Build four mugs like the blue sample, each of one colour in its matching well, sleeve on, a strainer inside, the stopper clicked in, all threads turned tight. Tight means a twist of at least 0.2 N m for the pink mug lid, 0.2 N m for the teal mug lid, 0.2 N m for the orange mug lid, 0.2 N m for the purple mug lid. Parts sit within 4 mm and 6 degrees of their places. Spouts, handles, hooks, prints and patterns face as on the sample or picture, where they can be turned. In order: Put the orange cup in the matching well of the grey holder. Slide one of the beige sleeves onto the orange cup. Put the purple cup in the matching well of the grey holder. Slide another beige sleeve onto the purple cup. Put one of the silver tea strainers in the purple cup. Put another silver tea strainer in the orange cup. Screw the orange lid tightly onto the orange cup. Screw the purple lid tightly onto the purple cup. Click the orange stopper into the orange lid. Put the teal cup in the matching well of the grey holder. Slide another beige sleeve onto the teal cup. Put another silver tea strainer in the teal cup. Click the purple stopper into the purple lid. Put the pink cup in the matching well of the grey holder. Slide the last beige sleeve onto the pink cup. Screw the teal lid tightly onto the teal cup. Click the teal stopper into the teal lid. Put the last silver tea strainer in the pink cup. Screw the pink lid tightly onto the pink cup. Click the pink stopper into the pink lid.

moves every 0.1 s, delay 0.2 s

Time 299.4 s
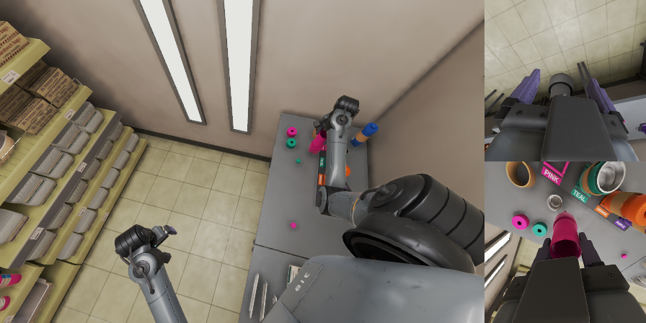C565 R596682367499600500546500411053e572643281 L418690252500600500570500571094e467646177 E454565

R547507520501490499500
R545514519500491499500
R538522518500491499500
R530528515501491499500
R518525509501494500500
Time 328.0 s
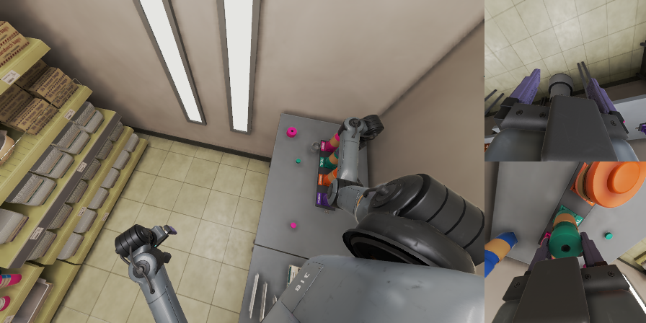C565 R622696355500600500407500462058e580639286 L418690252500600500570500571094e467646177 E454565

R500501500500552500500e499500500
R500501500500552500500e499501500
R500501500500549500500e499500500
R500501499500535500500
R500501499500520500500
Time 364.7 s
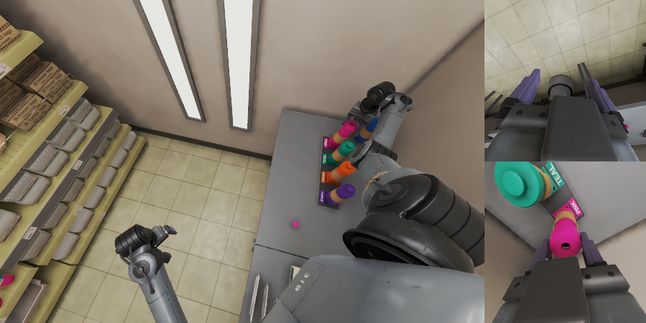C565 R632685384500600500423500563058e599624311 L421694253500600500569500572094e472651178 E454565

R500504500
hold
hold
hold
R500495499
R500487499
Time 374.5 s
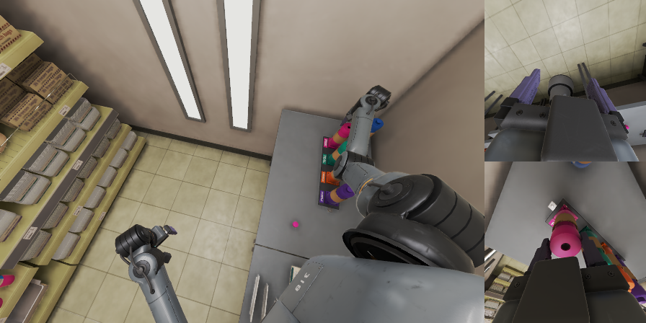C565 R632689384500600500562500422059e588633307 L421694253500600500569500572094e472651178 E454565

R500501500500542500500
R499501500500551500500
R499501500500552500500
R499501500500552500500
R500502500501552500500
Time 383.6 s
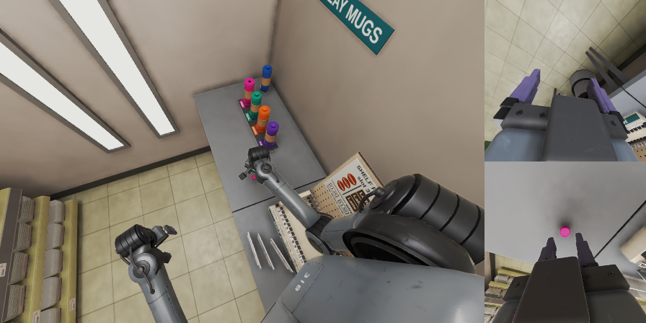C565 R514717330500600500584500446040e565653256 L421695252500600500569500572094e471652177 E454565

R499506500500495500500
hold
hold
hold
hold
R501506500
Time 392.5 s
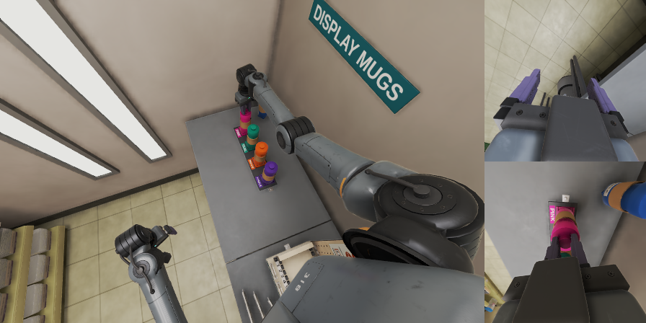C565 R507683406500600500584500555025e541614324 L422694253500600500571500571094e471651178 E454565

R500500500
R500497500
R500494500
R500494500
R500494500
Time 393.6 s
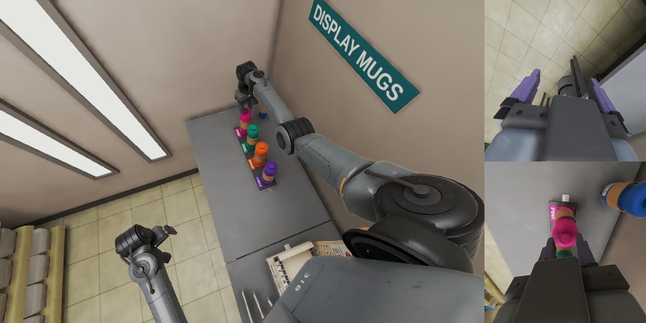C565 R507680406500600500584500555041e541614323 L422694253500600500571500571094e471651178 E454565

hold
hold
hold
hold
hold
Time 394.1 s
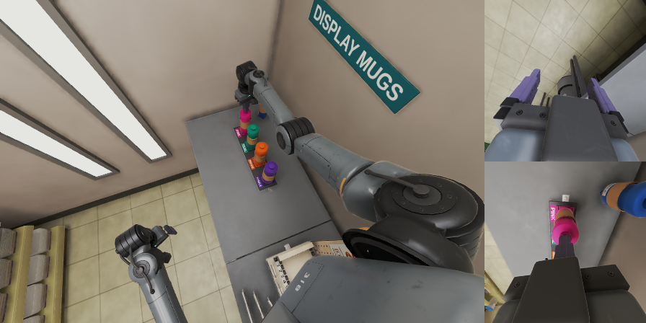C565 R507680406500600500584500555000e541614323 L422694253500600500571500571094e471651178 E454565

R500502500
R500505500
R500508500
R500509500
R500512499
R501516497
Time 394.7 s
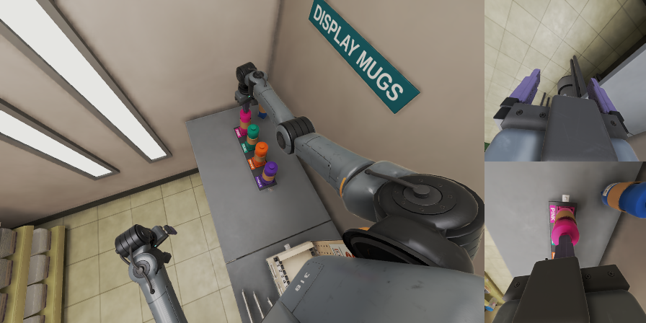C565 R507681406500600500584500555000e541613324 L422694253500600500571500571094e471651178 E454565

R502518495
R502519493
hold
hold
R502509493
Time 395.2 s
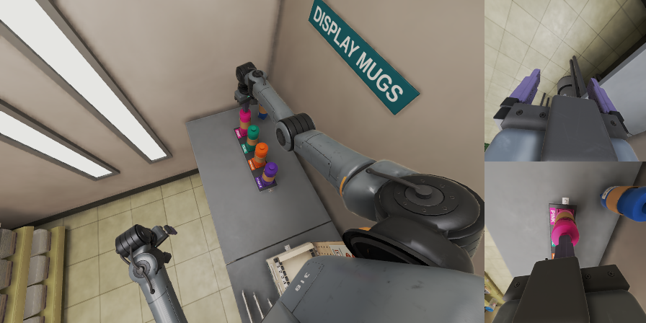C565 R506682407500600500584500555000e541612325 L422694254500600500571500571094e471651177 E454565

R502500493500500500540
R501491496500500500540
R500480500501500500540
R500469502501500500540
R500464500500500500540
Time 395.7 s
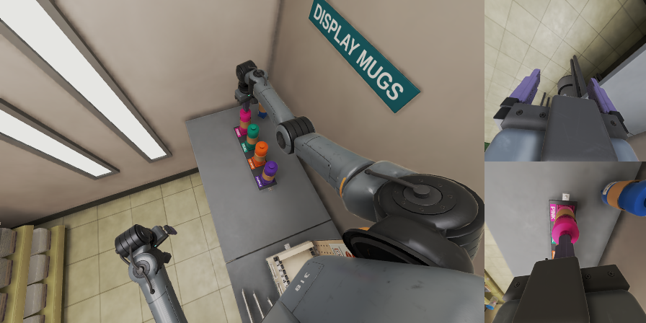C565 R507678406500600499584500555000e541614324 L422694253500600500571500571094e471651178 E454565

R500469500500500500540
R500479500500500500540
R500491500500500500540
R500498500500500500535
R500500500
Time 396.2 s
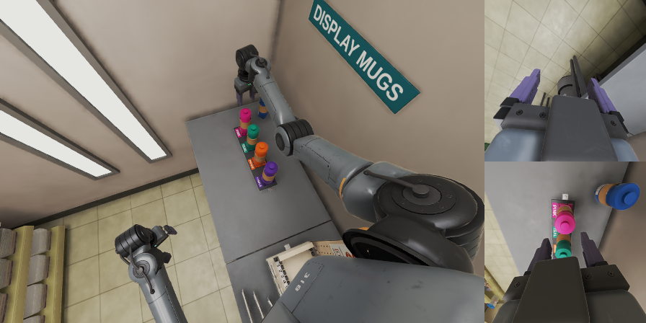C565 R507664406500600500584500555066e540615322 L422694253500600500571500571094e471651178 E454565

hold
hold
hold
hold
hold
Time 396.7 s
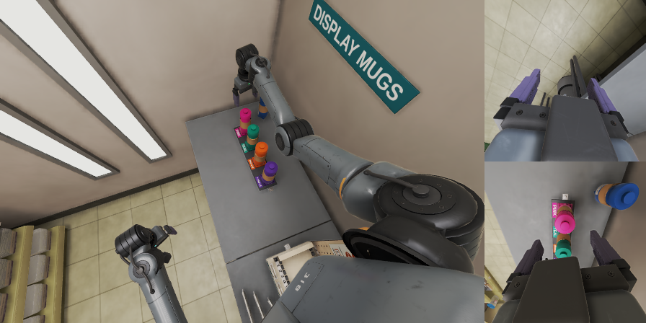C565 R507663406500600500584500555094e540615322 L422694253500600500571500571094e471651178 E454565

hold
hold
hold
hold
hold
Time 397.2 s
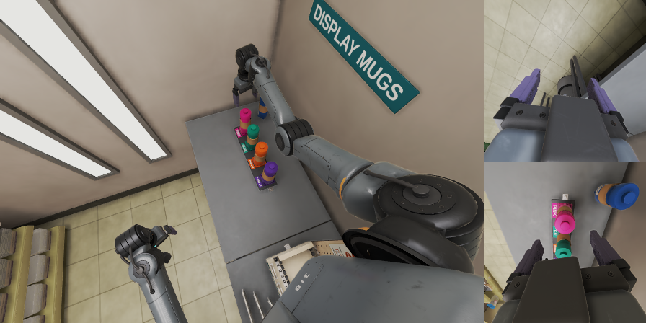C565 R507663406500600500584500555094e540615322 L422694253500600500571500571094e471651178 E454565

done
